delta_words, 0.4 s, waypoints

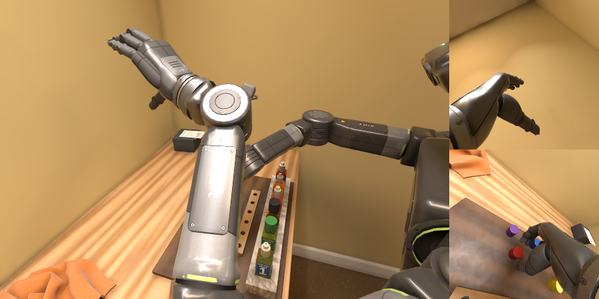R -53 509 511, 0 100 -1, -91 0 42, 42, tips 15 18 124, 24 75 126, 6 75 125, -10 40 66, -22 39 59. L -161 87 449, -74 34 58, 27 94 -21, 96, tips 15 12 123, 21 -106 124, 4 -106 125, -13 -107 122, -28 -104 102. Camera 574, -1 49 87, 100 2 0

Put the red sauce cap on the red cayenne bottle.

R left 1 down 22 near 2 close 1t500500500i500498500m500499500r500500500l500500500 L right 0
